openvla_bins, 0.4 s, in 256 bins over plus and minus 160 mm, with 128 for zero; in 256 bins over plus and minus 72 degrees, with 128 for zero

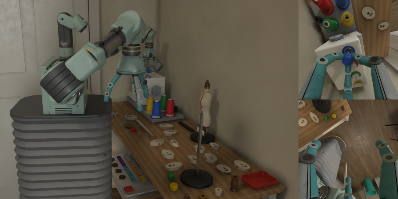R -61 0 1011, -2 96 29, -61 22 -76, 142, tips 0 -82 147, 71 41 147, -71 41 147. L -6 -196 2047, -3 96 29, -79 15 -59, 23, tips 0 18 146, 17 -10 146, -17 -11 146. Base. Camera 696, 3 -96 -29

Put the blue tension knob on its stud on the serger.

128 128 128 128 128 128 255 128 128 128 128 128 128 128 128 128 127 132 129 128 128 128 14 128 128 128 128 128 128 128 128 128 128 128 128
